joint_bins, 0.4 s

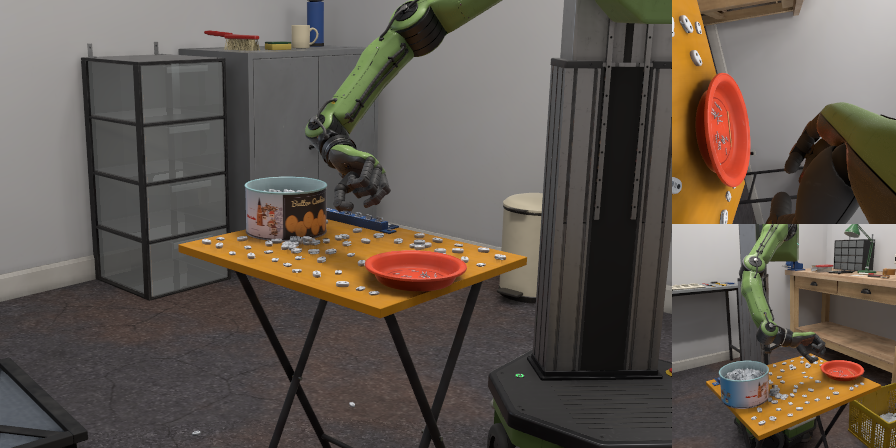R joints -32 56 46 64 -1, 277 -588 105, 74 -25 -63, 52 80 29, 11, tips 17 28 107, 18 66 108, 6 43 74, -10 40 66. Torso joints 663. Base. Camera 1751 -693 444, -97 5 -24, 5 100 1

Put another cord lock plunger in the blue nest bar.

114 154 157 69 231 28 128 128 128 128 128 128 128 128 128 128 128 128 128 128 128 128
